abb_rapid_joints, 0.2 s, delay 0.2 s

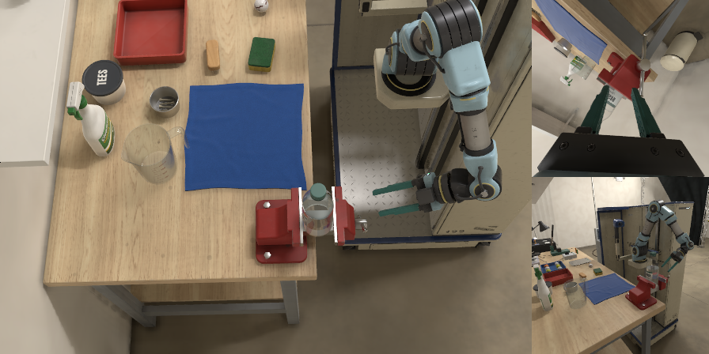R joints 3 22 21 125 -66 81 114, 560 -241 139, 0 -88 -48, 83 27 -49, 41. Torso joints 643. Camera 1110 -425 1612, -39 -6 -92, 1 100 -6
MoveAbsJ [3.2,21.6,20.6,125.0,-65.7,80.8,114.5], vmax, fine, tool0;
g_MoveTo 40.9;
Set_torso [643.5];

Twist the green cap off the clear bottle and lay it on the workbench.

MoveAbsJ [10.4,9.6,18.8,115.6,-49.9,72.5,119.6], vmax, fine, tool0;
g_MoveTo 57.4;
